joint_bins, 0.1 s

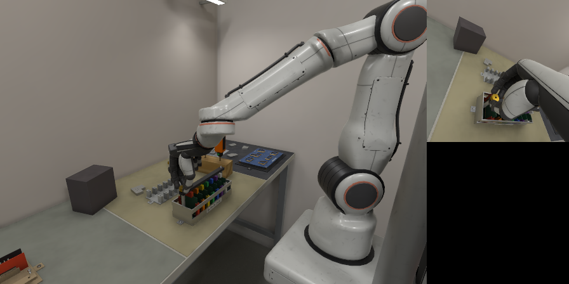R joints -37 -11 135 -69 46 79, 487 186 133, 11 -3 -99, 97 -23 12, 14, tips 22 49 175, 33 85 177, 8 83 177, -14 58 82, -31 59 75. Torso joints 432. Base. Camera -31 611 494, 64 -71 -30, -74 -67 -1

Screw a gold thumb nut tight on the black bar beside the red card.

122 138 118 126 155 140 0 128 129 128 128 127 128 128 127 128 128 128 128 128 128 127 128 128 128 128
